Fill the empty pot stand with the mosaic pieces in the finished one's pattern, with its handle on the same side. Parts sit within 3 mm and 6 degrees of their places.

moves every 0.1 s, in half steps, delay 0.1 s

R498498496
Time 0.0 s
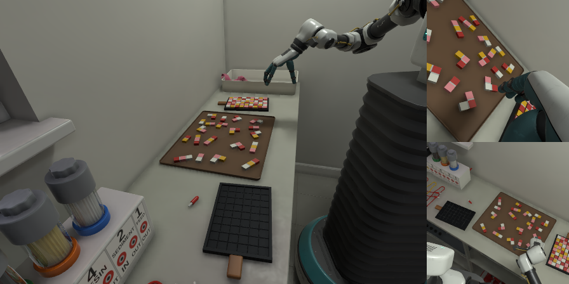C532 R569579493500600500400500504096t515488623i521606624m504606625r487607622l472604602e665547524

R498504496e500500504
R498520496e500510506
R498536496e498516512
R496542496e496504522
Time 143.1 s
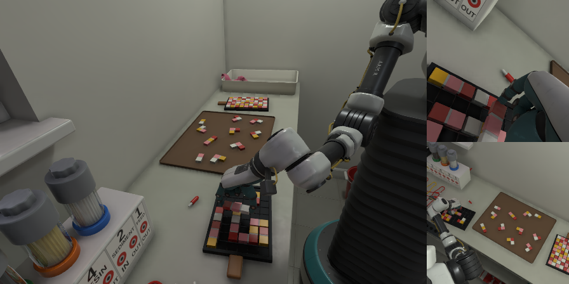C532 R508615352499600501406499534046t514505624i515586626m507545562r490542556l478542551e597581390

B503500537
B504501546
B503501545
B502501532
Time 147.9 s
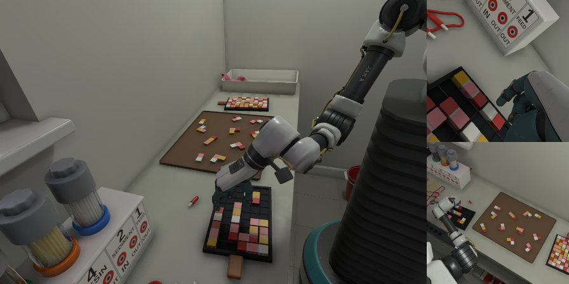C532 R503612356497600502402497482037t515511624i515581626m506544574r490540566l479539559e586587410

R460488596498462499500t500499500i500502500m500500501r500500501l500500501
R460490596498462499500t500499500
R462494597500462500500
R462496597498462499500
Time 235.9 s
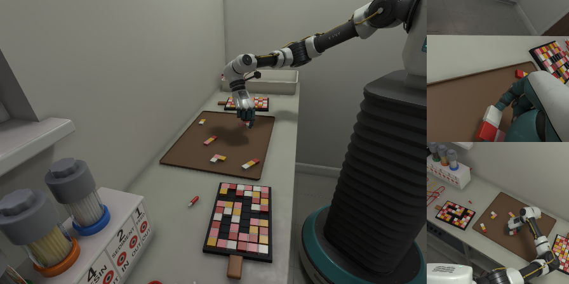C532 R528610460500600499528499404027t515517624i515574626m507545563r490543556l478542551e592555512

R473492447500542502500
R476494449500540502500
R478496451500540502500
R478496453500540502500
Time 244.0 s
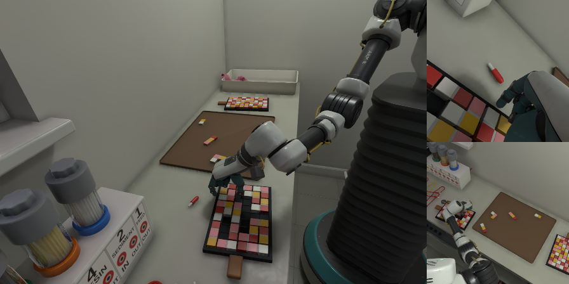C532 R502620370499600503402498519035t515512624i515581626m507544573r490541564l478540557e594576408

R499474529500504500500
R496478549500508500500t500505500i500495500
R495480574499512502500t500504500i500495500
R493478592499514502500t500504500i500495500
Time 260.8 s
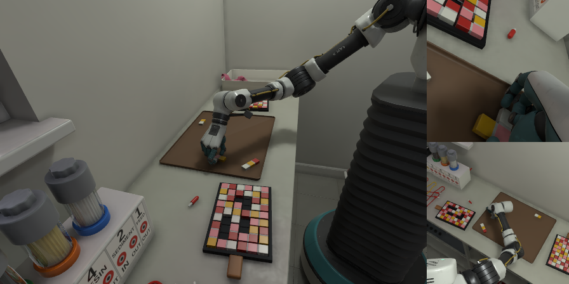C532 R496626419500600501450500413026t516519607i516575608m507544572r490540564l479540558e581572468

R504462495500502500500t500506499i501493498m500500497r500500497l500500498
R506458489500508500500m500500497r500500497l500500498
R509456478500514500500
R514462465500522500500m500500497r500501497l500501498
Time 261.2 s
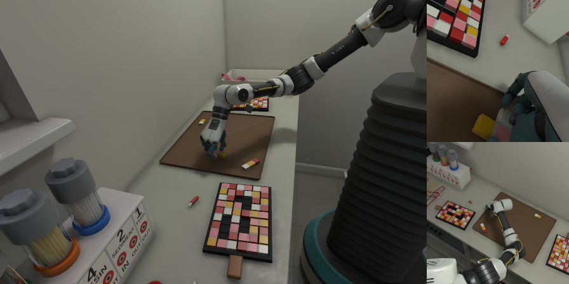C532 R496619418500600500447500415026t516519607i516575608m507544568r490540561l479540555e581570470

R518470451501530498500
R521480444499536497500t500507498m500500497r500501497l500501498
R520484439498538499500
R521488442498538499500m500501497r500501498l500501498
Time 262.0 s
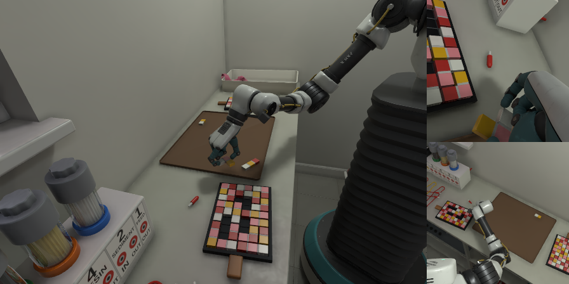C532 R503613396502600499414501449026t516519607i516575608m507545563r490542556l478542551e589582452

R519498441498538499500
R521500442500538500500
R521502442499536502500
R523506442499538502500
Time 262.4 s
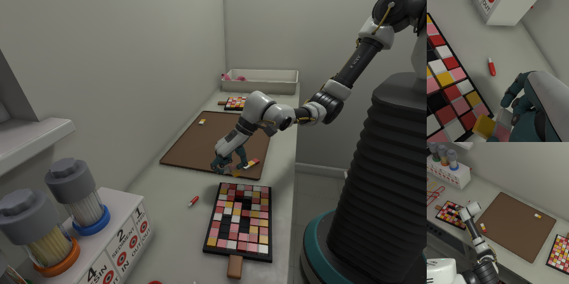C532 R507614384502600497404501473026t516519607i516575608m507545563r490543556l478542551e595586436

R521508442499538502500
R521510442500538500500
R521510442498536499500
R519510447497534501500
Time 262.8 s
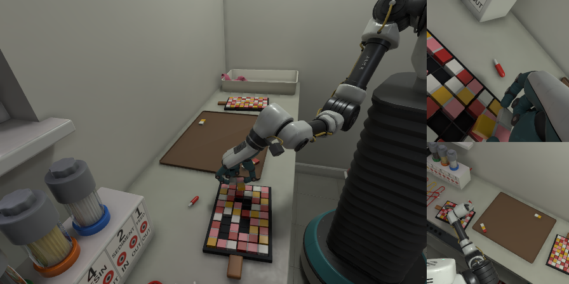C532 R511617371501600496400501503026t516519607i516575608m507545563r490543556l478542551e601584416

R517510455499528502500
R513506468500520500500
R509502480500514500500
R506500489
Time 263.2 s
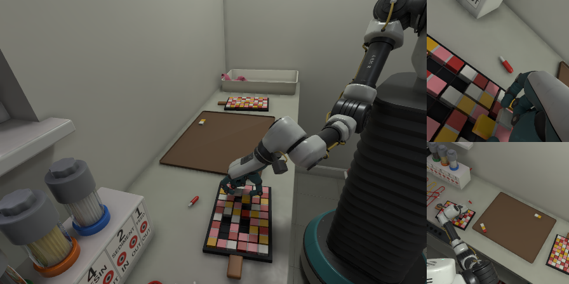C532 R513619364500600495402501517026t516519607i516575608m507545563r490543556l478542551e603582409

hold
hold
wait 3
R503496503
R503496503500502500500
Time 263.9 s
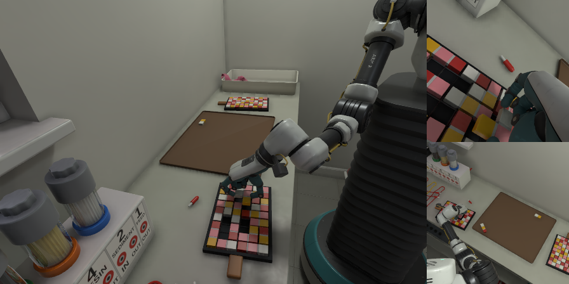C532 R514619363500600495402500519026t516519607i516575608m507545563r490543556l478542551e603581408

hold
hold
hold
R503504499504498499500
R501510496509496497500
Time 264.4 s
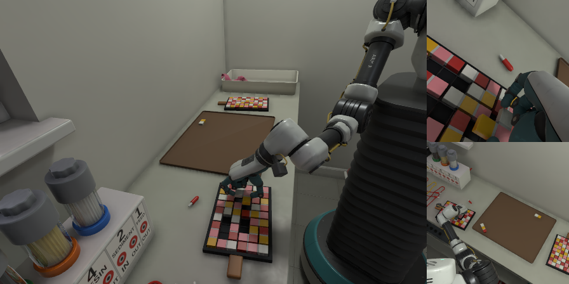C532 R514619364500600496402501520026t516519607i516575608m507545563r490543556l478542551e603581408

R501514496
R503514499
R504514501
R502510501
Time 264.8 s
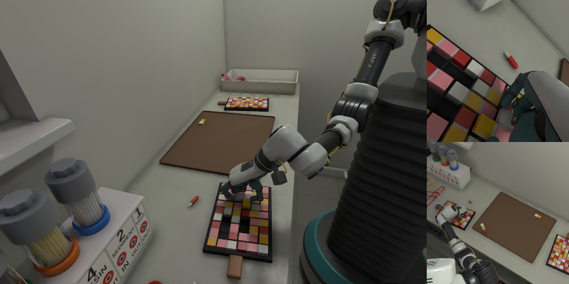C532 R514623363501600500402501518026t516519607i516575608m507545563r490543556l478542551e602580407

R502506501
R503504499t500505499i501495499
Rt500502500i500498500
Rt500499500i500501500
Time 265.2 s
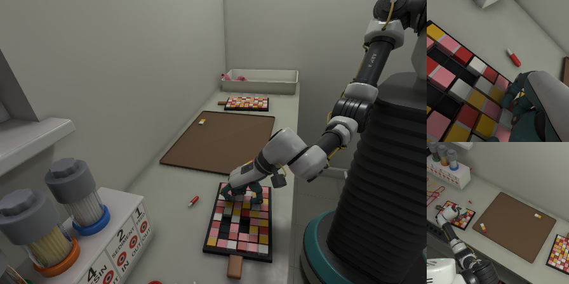C532 R514625363501600500402501519026t516519607i516575608m507545563r490543556l478542551e603580407

Rt499497501i500503500
hold
R502496501t500498500m500499504r500498504l501498502
Ri499501500m500498507r500499504l500499503
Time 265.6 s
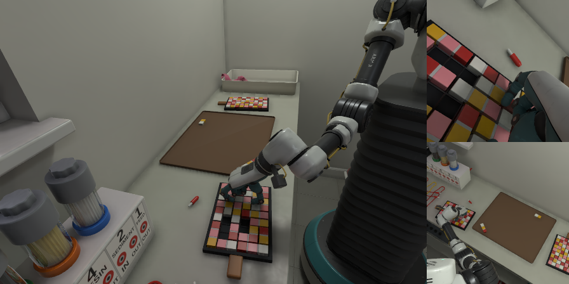C532 R514625363501600500402501519030t515516608i516577608m507545563r490543556l478542551e603580407

Rm500499507r500499503
R502494501r500500502l500500502
R502486501r500500502
R502474501m500500501r500500502l500500502
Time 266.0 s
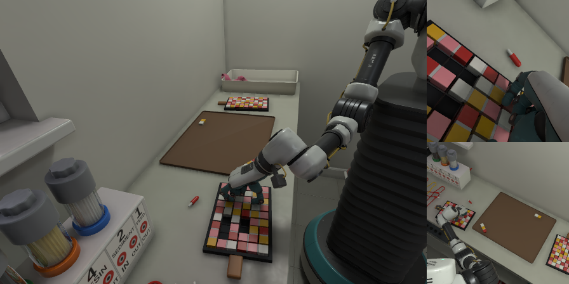C532 R514624363501600500402501519030t516516607i516578608m507543570r490542560l478541554e603580407

R503466505m500500502r500500502
R500462513t500503499i500496500m500500504r500499505l501499505
R494466532t500504499
R488468551500502500500t501505500i501495500r500499503l501499503
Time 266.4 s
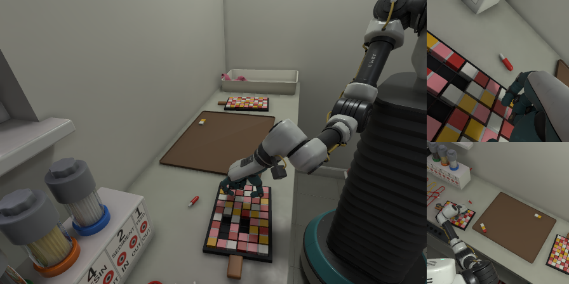C532 R513618365501600499402501518027t516517607i516576608m507543573r490541564l478540558e602580407

R483476577t501505500i501495500
R477480596500504500500i501495500
R475484608
R473482607502504501500
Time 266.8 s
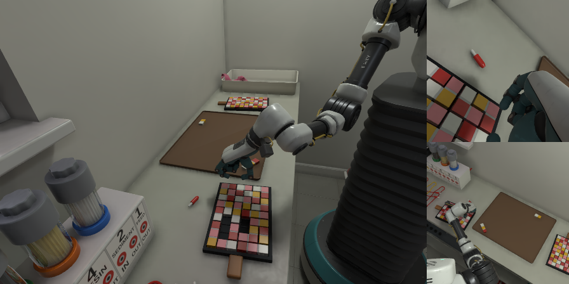C532 R509614381501600499402501520019t517523607i517570608m507543575r490540566l479539560e599583417

R473484607t500501500
R473484607499504502500t500499500i500499500
R475488608t500501499i500496499m500500498r500500499l500500498
R475488608500504500500t500500499i500499500m500500499r500499500l501500500
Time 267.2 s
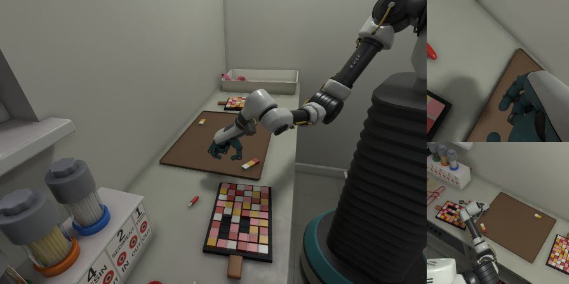C532 R503612403500600499403501523018t517523607i517569608m507543575r490540566l479539560e594585435

R473490607t500502500i500501500m499500500r500500501
R473492607502504501500m500500501r500500501l500500501
R473494607
R473494607499504502500
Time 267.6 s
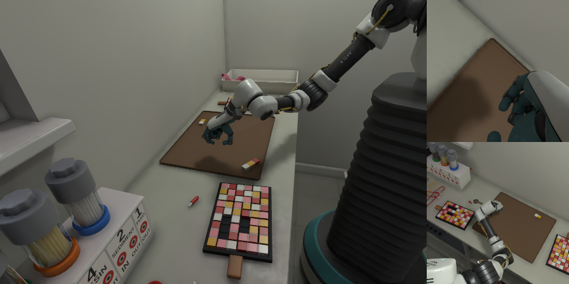C532 R497611425501600500403501525016t517525606i517569608m506543574r490540566l479539560e589582457

R473496607
R474500610500504500500
R475502608
R473504607500504500500
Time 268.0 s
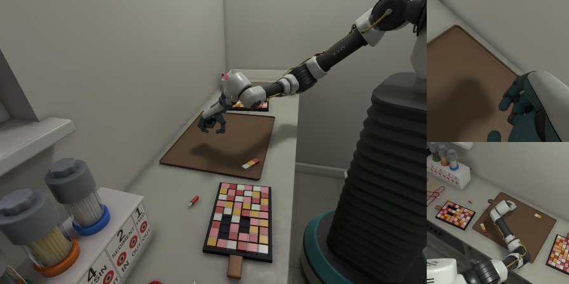C532 R491612446500600500404501527016t517525606i517569608m507543574r490540566l478539560e586572478

R473504607
R474506605501504503500
R473508607
R473510607500504500500
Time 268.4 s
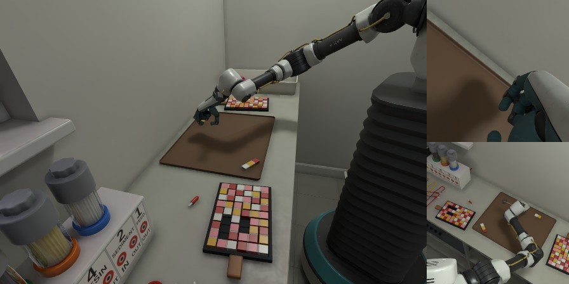C532 R486614468500600500404500529016t517525606i517569608m507543574r490540566l478539560e585559492

R473510607500504500500
R476510604
R479508588501502503500
R485506571
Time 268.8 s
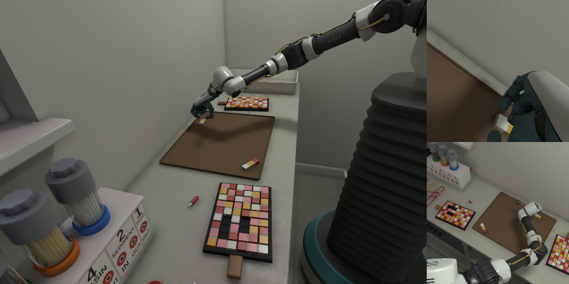C532 R480616489500600499405500531016t517525606i517569608m507543574r490540566l478539560e583553496

R491504547502502501500
R497500528
R501498511
hold
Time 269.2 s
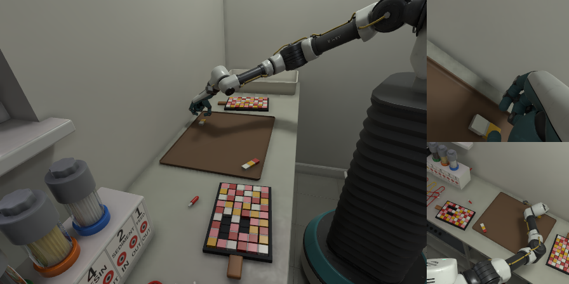C532 R477618498500600500405500532016t517525606i517569608m507543574r490540566l478539560e581553494

hold
hold
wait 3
R506494496
hold
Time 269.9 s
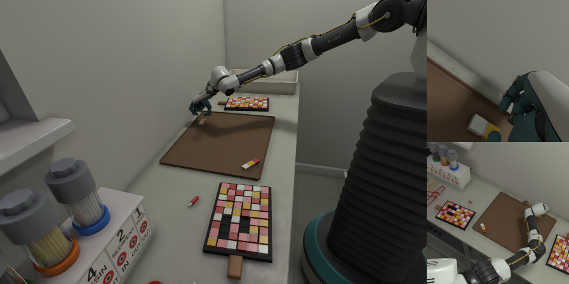C532 R477618499500600500405500532016t517525606i517569608m507543574r490540566l478539560e581553493

hold
hold
R502506501500502500500
R500518500
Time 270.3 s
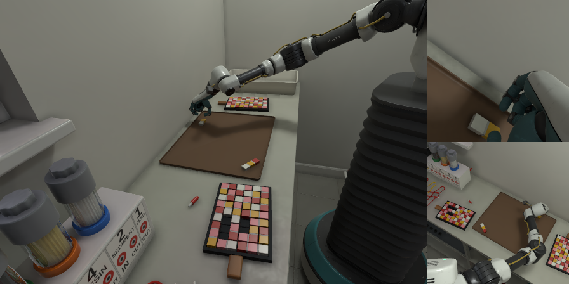C532 R477618498500600500405500532016t517525606i517569608m507543574r490540566l478539560e582553494

R501526498
R503526497
R505522497
R505518497
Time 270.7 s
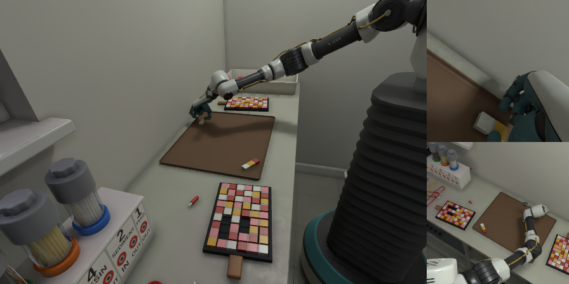C532 R477624498500600500405500532016t517525606i517569608m507543574r490540566l478539560e581557489

R503510499
R504508499
hold
hold
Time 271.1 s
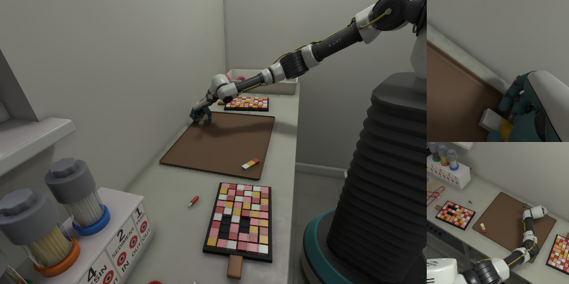C532 R477627498500600500405500532016t517525606i517569608m507543574r490540566l478539560e580560485

hold
Rt500505500i500495500
hold
Ri500495500
Ri501495500
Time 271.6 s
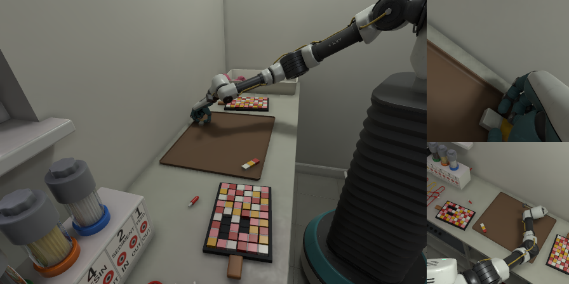C532 R477627498500600500405500532010t517529606i518565608m507543574r490540566l478539560e580560485

Ri501495500
Rt500498500i500499500
Rt500501499i500498499m500500499r500500499l501500499
Rt501504498i501497498m500500497r500500497l501500497
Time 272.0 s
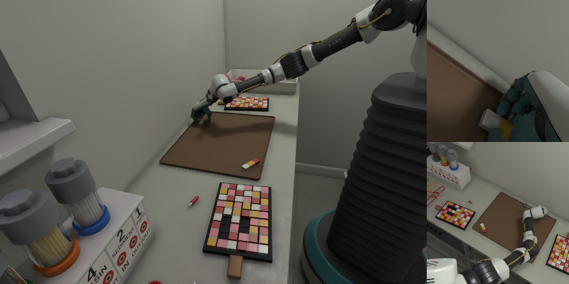C532 R477627498500600500405500532009t517529607i518562608m507543574r490540566l478539560e580560486

Rt501507497i501493497
Rm500500497r500500497l501500497
R503490499m500500497r500500497l501500497
R503480499m500500497
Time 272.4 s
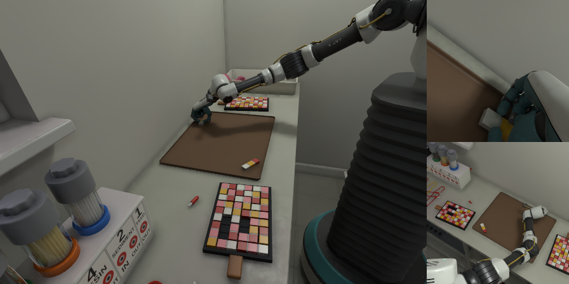C532 R477626498500600500405500532008t518530607i518562608m507543570r490540562l479539556e580560486

R506468496m500500497r500500497l500500498
R507460492m500500497r500500497l500500498
R511458478
R517456461500498500500m500500497r500501498l500501498
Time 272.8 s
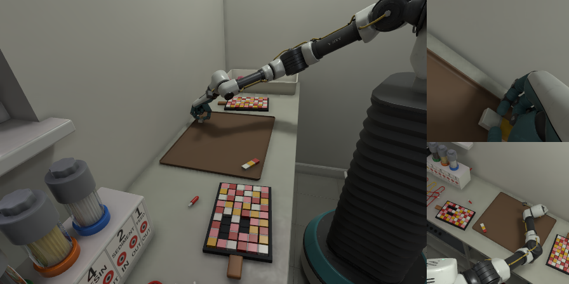C532 R477621498500600500405500533008t518530607i518562608m507543567r490540559l479539554e581557490

R524460439498496499500
R531468418498494499500
R536474402498494499500m500501498r500501499l500501499
R538478397500492500500
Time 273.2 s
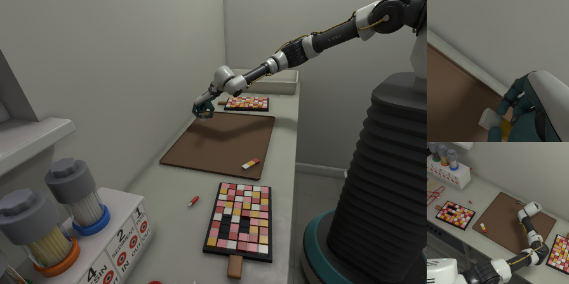C532 R482615484500600500405500530008t518530607i518562608m507543564r490541558l479540552e584551497

R538480397498492499500
R538484399498494499500m500501499r499501499l500501499
R538486399498494499500
R538488397498492499500
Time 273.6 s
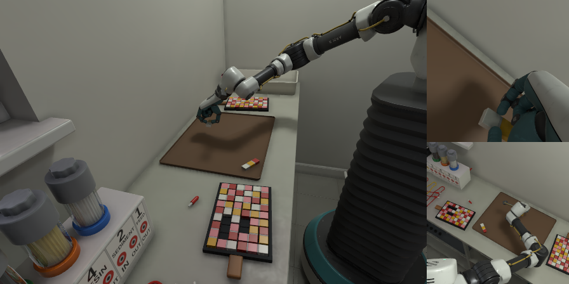C532 R489612464500600499403500526008t518530607i518562608m507545562r490542557l478542551e585553497

R536490396498492499500
R536490396500494500500
R536492396500494500500
R538494397500492500500
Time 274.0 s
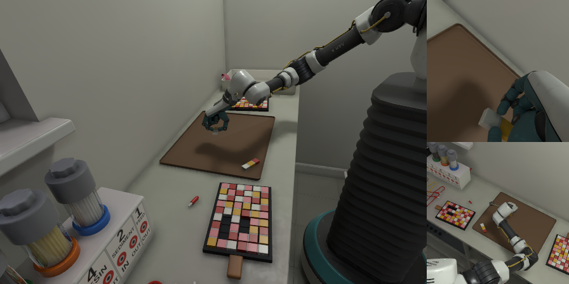C532 R496610443500600499402500521009t518530607i518562608m507545562r490542556l478542551e588567487

R538498397498492499500
R536498396497494501500
R536500398499494502500
R536502398500494500500
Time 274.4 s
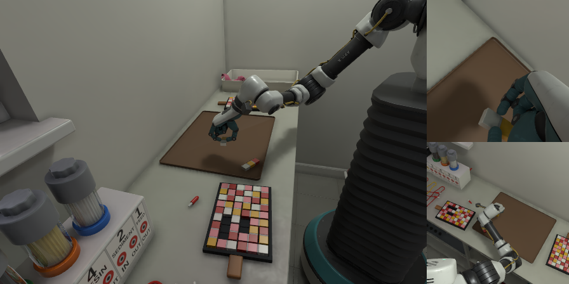C532 R503610423499600498401500516009t518530607i518562608m507545562r490542556l478542551e592581468

R538506397500492500500
R538508399498492499500
R538508399498492499500
R537508401498494499500t499505497i502492496r500501499
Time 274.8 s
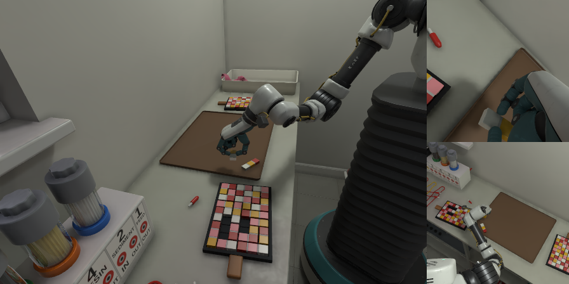C532 R511612402500600497401500511009t518530607i518562608m507545562r490542556l478542551e598588446

R537508401499494502500
R538510399499494502500
R535510406500494500500
R529508423498494499500
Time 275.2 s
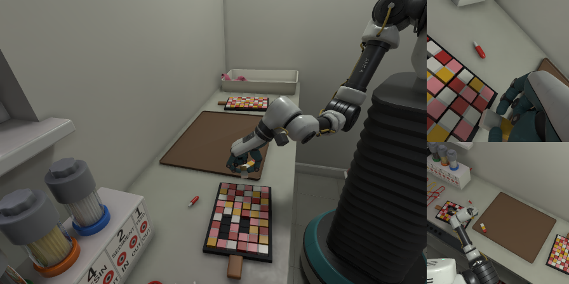C532 R518614382499600497400500507008t517530607i519562608m507545562r490543556l478542551e606590427

R521504444
R514502465
R509498480
hold
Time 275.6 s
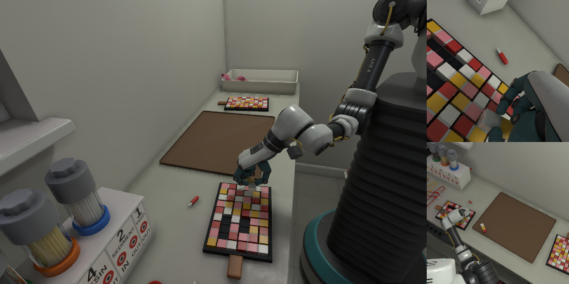C532 R521616371500600496400500505008t517530607i519562608m507545562r490543556l478542551e610588417

hold
hold
R504498501500498500500
B501501500
R502496501 B505505497
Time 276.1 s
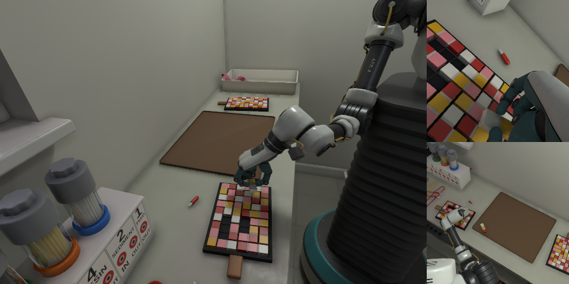C532 R521616371500600496400500504008t517530607i519562608m507545562r490543556l478542551e610588416

B514514491
B523524485
B532533480
B538539477
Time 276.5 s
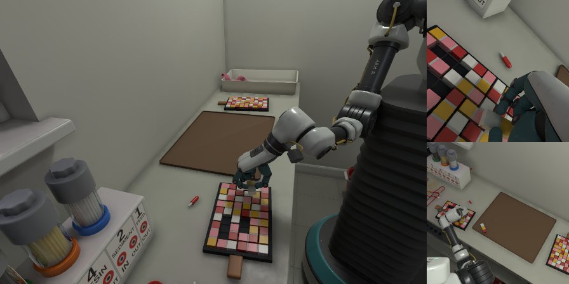C532 R520615366500600496400500507008t517530607i519562608m507545562r490543556l478542551e610588410

B541542475
B541542475
B539540476
B535535478
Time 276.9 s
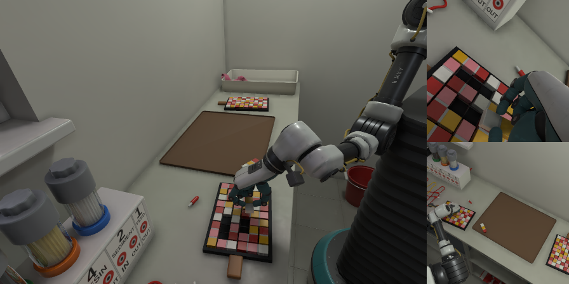C532 R516616351499600496401500515008t517530607i519562608m507545562r490543556l478542551e609588389

B528528482
B520520487
B510510494
hold
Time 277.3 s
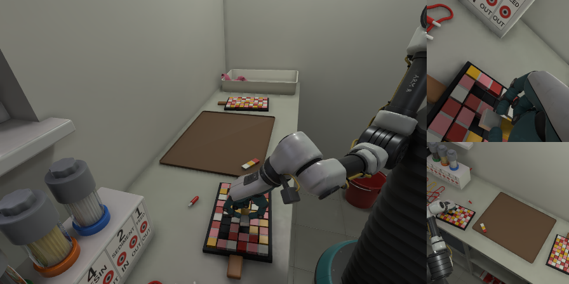C532 R513616343499600497402500520008t517530607i519562608m507545562r490543556l478542551e608588375

hold
hold
hold
Rt501505498
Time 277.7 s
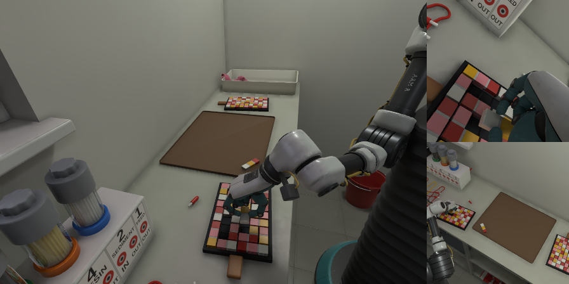C532 R513616344499600496402500520008t517530607i519562608m507545562r490543556l478542551e607588374

hold
hold
hold
R502498500
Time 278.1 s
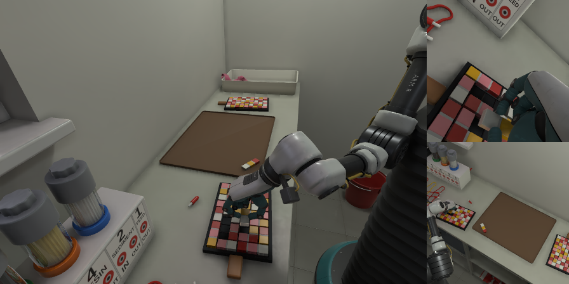C532 R513616343499600496402500519009t517530607i519562608m507545562r490543556l478542551e607588374

R505508495
R506516489
R506514491
hold
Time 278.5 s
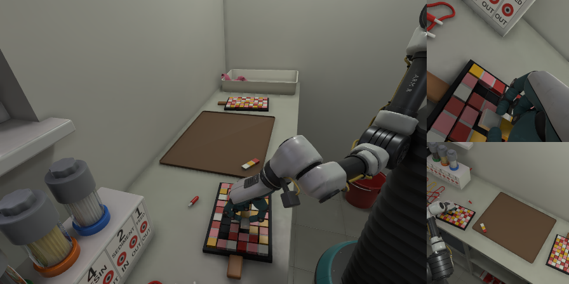C532 R513618342499600496402500520009t517530607i519562608m507545562r490543556l478542551e608588373

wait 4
R502496500
hold
hold
R501504506
R498512512498502502500
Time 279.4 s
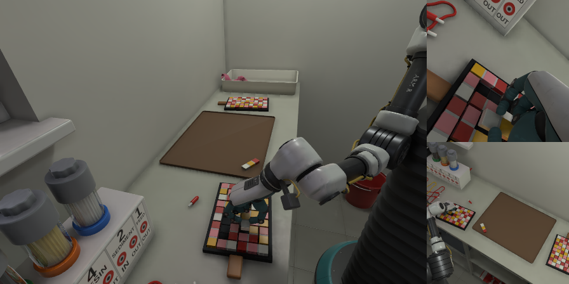C532 R513619342499600496402500519009t517530607i519562608m507545562r490543556l478542551e608588373

R498518512
R501516506
R502514500
R502512498t501506496
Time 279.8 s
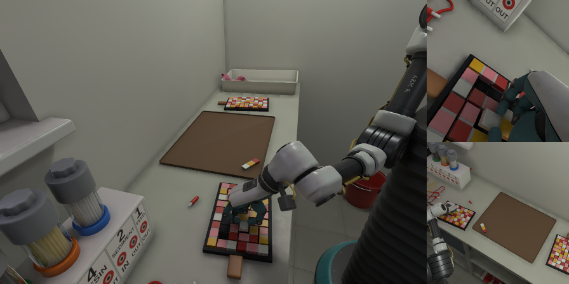C532 R512623344499600495402500520009t517530607i519562608m507545562r490543556l478542551e608589376

R502506498
R502502500t500505497i500494497
R504500501t500502499i500498499
Rt499499500i500501500
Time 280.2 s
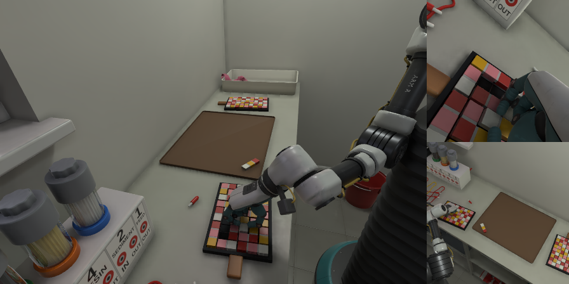C532 R512625344499600495402500520009t518530607i518562608m507545562r490543556l478542551e609589376

Rt499496500i500503500
Ri500504500
Rt500498500i500504500m500499502r500499502l500499501
Rm500498507r500499504l500498504
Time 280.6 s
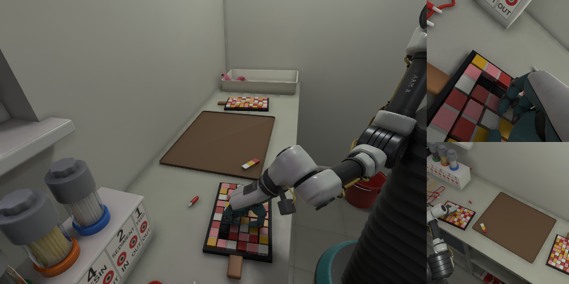C532 R512625344499600495402500520014t517526607i518565608m507545562r490543556l478542551e609589376

R502486498t500501499i499501499m500498507r500497504l501497504
R502474500m500499507r500499505l501499505
R501464504500502500500m500500505
R504462513500504500500t500498500i500503500m500501504r500500503l501500502
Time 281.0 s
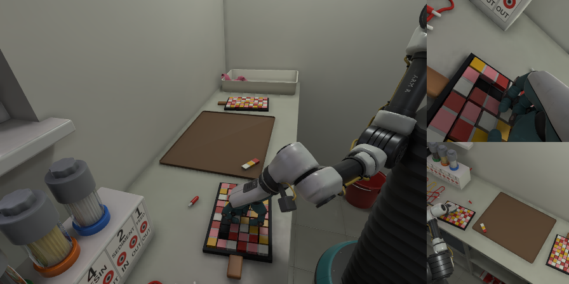C532 R512622344499600495402500520013t517527606i517567607m507543571r490540561l478539556e609589376

R508462528502508500500r500500502l500500502
R513464547502514500500t500498500i500502500r500500502
R517470572502522500500r500500502l500500502
R518474590502528498500m500500501r500500502
